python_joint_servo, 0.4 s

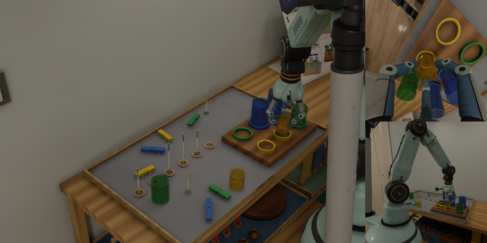R joints 32 10 127 8 35 -43, 297 -193 99, 0 0 -100, 100 10 0, 39, tips 0 -27 147, 25 14 146, -23 13 147. Torso joints 246. Base. Camera -315 882 948, 57 -58 -58, -72 -70 -1
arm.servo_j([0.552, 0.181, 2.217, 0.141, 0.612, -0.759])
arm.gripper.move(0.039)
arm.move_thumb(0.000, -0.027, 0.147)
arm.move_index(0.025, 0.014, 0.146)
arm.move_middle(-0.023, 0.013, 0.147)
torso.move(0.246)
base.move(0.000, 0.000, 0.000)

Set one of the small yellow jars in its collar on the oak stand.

arm.servo_j([0.558, 0.203, 2.220, 0.148, 0.587, -0.772])
arm.gripper.move(0.024)
arm.move_thumb(0.000, -0.019, 0.144)
arm.move_index(0.016, 0.008, 0.143)
arm.move_middle(-0.013, 0.007, 0.143)
